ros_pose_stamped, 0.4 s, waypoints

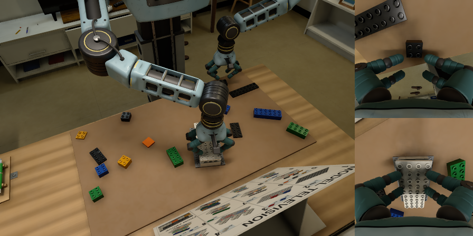R 525 -71 55, -1 0 -100, -32 -95 1, 41, tips 19 -29 113, 19 29 114, -19 29 114, -19 -29 114. L 218 155 34, 0 0 -100, -28 -96 0, 33, tips 19 25 109, 19 -25 109, -19 -25 109, -19 25 109. Base. Camera 879 -294 682, -62 22 -75, 39 92 -5
right_pose: {position: {x: 0.5247, y: -0.0706, z: 0.0546}, orientation: {x: 0.987, y: -0.161, z: -0.004, w: 0.002}}
right_gripper: {position: 0.0415}
right_thumb: {thumb_x: 0.0186, thumb_y: -0.0287, thumb_z: 0.1133}
right_index: {index_x: 0.0186, index_y: 0.0290, index_z: 0.1137}
right_middle: {middle_x: -0.0186, middle_y: 0.0288, middle_z: 0.1137}
right_ring: {ring_x: -0.0186, ring_y: -0.0288, ring_z: 0.1135}
left_pose: {position: {x: 0.2184, y: 0.1549, z: 0.0343}, orientation: {x: 0.990, y: -0.140, z: 0.000, w: 0.001}}
left_gripper: {position: 0.0329}
left_thumb: {thumb_x: 0.0186, thumb_y: 0.0246, thumb_z: 0.1094}
left_index: {index_x: 0.0186, index_y: -0.0245, index_z: 0.1092}
left_middle: {middle_x: -0.0186, middle_y: -0.0249, middle_z: 0.1093}
left_ring: {ring_x: -0.0186, ring_y: 0.0246, ring_z: 0.1094}
base: {forward: 0.0000, left: 0.0000, turn_left: 0.000}

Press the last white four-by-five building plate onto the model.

right_pose: {position: {x: 0.5259, y: -0.0710, z: 0.0496}, orientation: {x: 0.987, y: -0.159, z: 0.000, w: 0.001}}
right_gripper: {position: 0.0265}
right_thumb: {thumb_x: 0.0186, thumb_y: -0.0149, thumb_z: 0.1064}
right_index: {index_x: 0.0186, index_y: 0.0081, index_z: 0.1027}
right_middle: {middle_x: -0.0186, middle_y: 0.0079, middle_z: 0.1027}
right_ring: {ring_x: -0.0186, ring_y: -0.0080, ring_z: 0.1026}
left_pose: {position: {x: 0.2185, y: 0.1546, z: 0.0343}, orientation: {x: 0.990, y: -0.140, z: 0.000, w: 0.001}}
left_gripper: {position: 0.0324}
left_thumb: {thumb_x: 0.0186, thumb_y: 0.0242, thumb_z: 0.1095}
left_index: {index_x: 0.0186, index_y: -0.0246, index_z: 0.1090}
left_middle: {middle_x: -0.0186, middle_y: -0.0258, middle_z: 0.1096}
left_ring: {ring_x: -0.0186, ring_y: 0.0245, ring_z: 0.1095}
